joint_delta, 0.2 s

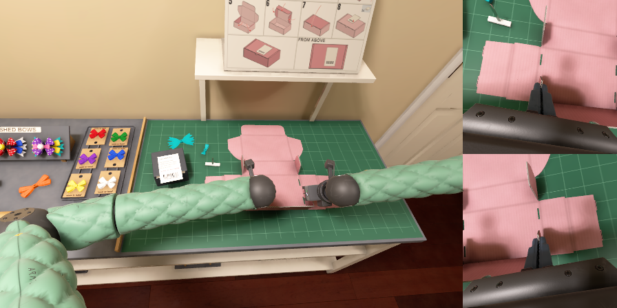R joints 75 43 -114 123 32 -70 93, 614 -129 69, 43 1 -90, 8 -100 2, 2. L joints 50 42 -85 122 28 -81 77, 615 93 68, 43 -2 -90, -9 -100 -2, 2. Torso joints 791. Base. Camera 249 223 796, 59 -9 -80, -5 -100 7

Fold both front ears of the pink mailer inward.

R489503511498497488538499 L491499510497496488538499 B500500500
